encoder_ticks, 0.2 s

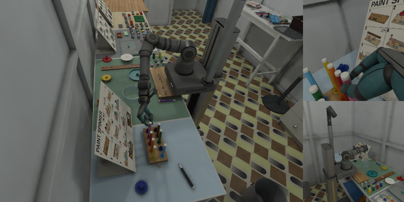R joints 14 74 69 99 -58 1 50, 406 448 157, -43 73 -52, 85 52 2, 3, tips 13 28 104, 13 50 105, 6 37 55. Torso joints 573. Base. Camera 524 905 858, -17 -65 -74, -98 20 5
2205,2891,2830,3172,1389,2059,2619,3,13,28,104,13,50,105,6,37,55,573,0,0,2048

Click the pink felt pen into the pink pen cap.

2195,2891,2817,3165,1388,2054,2616,0,14,39,101,15,39,101,6,37,55,573,0,0,2048
